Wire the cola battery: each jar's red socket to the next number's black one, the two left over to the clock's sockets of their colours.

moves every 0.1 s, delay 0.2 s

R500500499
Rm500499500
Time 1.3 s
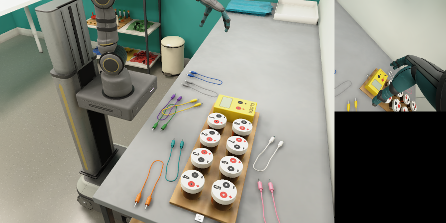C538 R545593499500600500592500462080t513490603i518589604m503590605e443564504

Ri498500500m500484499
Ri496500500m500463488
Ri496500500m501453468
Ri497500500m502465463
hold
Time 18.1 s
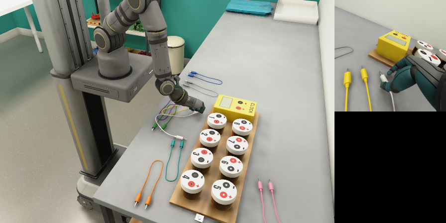C538 R531674472517589542592500462013t513521605i513557605m505537561e481559475

R487485467
hold
R495496489
hold
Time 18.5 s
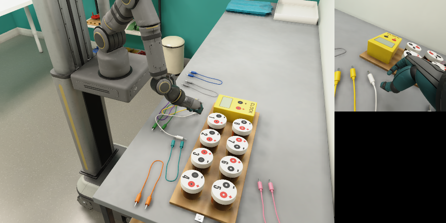C538 R528668463517589542592500462013t513521605i513557605m505537562e476556474

hold
hold
R500494499
R500487499
R500473499
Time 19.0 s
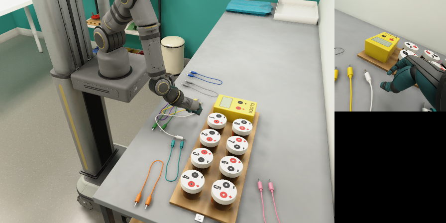C538 R527667461517589542592500462013t513521605i513557605m505537562e475555474

R500460500
R501449500
R500443500
R500446500
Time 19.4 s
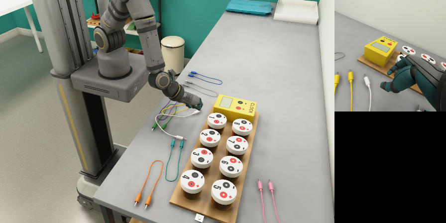C538 R527659461517589542592500462013t513521605i513557605m505537562e471552477

R500453500
R500469500
R500483500500500500500
R500493499
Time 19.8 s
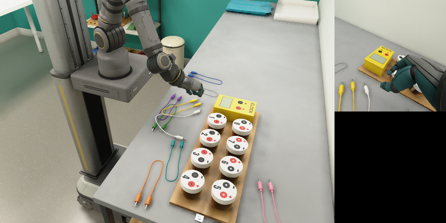C538 R527644461517589542592500462013t513521605i513557605m505537562e462544486

hold
hold
hold
hold
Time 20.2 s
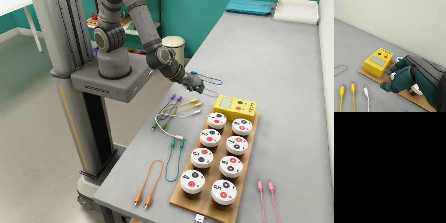C538 R527641461517589542592500462013t513521605i513557605m505537562e459542489

hold
R501500500
R501501500
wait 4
B500497500
B499488500
B498474500
